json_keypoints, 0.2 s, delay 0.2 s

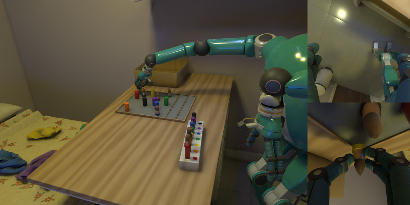R 702 -545 837, 28 -48 -83, 86 52 -1, 14, tips 0 -16 146, 12 16 147, -12 14 148. L 376 378 955, 0 0 -100, 0 -100 0, 126, tips 0 75 145, 12 -74 147, -12 -74 147. Camera 707 899 1411, -5 -90 -44, -100 8 -4
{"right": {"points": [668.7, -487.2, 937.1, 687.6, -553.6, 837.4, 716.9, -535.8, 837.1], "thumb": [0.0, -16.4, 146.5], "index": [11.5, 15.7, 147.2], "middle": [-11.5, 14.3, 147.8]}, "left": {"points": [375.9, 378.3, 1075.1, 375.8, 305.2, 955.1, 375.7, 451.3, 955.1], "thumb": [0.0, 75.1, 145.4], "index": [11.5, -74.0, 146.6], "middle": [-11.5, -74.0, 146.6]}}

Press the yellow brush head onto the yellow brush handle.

{"right": {"points": [640.0, -429.2, 986.7, 676.1, -483.2, 885.3, 690.9, -469.1, 885.2], "thumb": [0.0, 16.0, 127.2], "index": [11.5, -10.3, 134.2], "middle": [-11.5, -11.5, 133.8]}, "left": {"points": [375.4, 378.3, 1075.2, 375.4, 305.3, 955.3, 375.3, 451.4, 955.2]}}
